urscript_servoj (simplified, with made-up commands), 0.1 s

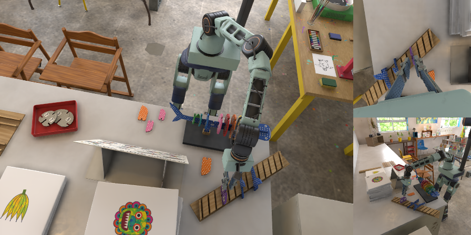R joints -31 66 -49 53 50 62 -19, 751 143 129, 26 4 -96, 17 -98 0, 15. Torso joints 425. Base. Camera 1120 -94 1100, -55 -1 -83, -15 98 9
servoj([-0.5431, 1.1474, -0.8587, 0.9333, 0.8793, 1.0793, -0.3394])
rq_move(227)
set_torso([0.425])
set_base([0.000, 0.000, 0.0000])

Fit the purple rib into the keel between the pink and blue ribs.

servoj([-0.5381, 1.1563, -0.8552, 0.9247, 0.8805, 1.0762, -0.3376])
rq_move(228)
